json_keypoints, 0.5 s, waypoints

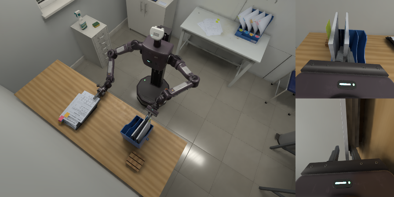R 728 -356 853, 100 -8 0, 0 0 -100, 36. L 740 235 1027, 92 -15 -37, -17 -98 -2, 9. Base. Camera 1116 398 2256, -41 -18 -89, -46 89 3
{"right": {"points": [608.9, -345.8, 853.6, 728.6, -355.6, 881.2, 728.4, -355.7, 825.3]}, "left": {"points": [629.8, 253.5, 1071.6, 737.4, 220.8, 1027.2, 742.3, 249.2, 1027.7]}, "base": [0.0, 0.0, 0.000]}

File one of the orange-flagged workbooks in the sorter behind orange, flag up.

{"right": {"points": [608.8, -345.9, 853.7, 728.4, -355.7, 881.3, 728.3, -355.9, 825.4]}, "left": {"points": [629.5, 253.5, 1068.8, 738.0, 225.2, 1024.8, 741.4, 244.9, 1025.1]}, "base": [0.1, 0.0, 0.000]}
